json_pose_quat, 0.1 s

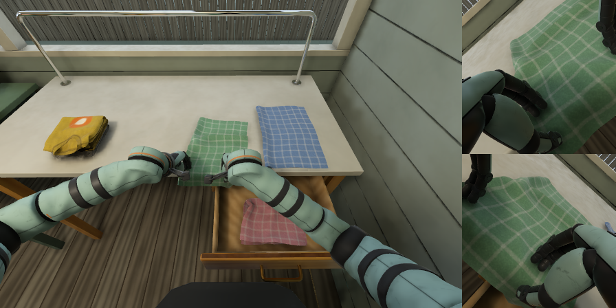R 479 19 854, 1 17 -98, 100 7 3, 30, tips 13 18 104, 18 61 105, 4 60 105. L 485 144 855, 1 -17 -99, -100 3 -2, 31, tips 13 -17 104, 18 -61 105, 3 -61 106. Base. Head 0 43. Camera 140 1 1363, 64 0 -77, 0 -100 0
{"right": {"position": [0.479, 0.019, 0.854], "rotation": [0.055, -0.678, -0.730, -0.069], "gripper": 0.030, "thumb": [0.013, 0.018, 0.104], "index": [0.018, 0.061, 0.105], "middle": [0.004, 0.060, 0.105]}, "left": {"position": [0.485, 0.144, 0.855], "rotation": [0.056, 0.692, -0.717, 0.065], "gripper": 0.031, "thumb": [0.013, -0.017, 0.104], "index": [0.018, -0.061, 0.105], "middle": [0.003, -0.061, 0.106]}, "base": [0.000, 0.000, 0.000], "head": [0.000, 0.751]}

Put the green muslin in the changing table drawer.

{"right": {"position": [0.479, 0.020, 0.854], "rotation": [0.057, -0.678, -0.729, -0.067], "index": [0.018, 0.060, 0.105], "middle": [0.003, 0.060, 0.106]}, "left": {"position": [0.484, 0.143, 0.852], "rotation": [0.059, 0.693, -0.716, 0.064], "thumb": [0.012, -0.017, 0.104], "middle": [0.003, -0.061, 0.105]}, "head": [-0.003, 0.752]}
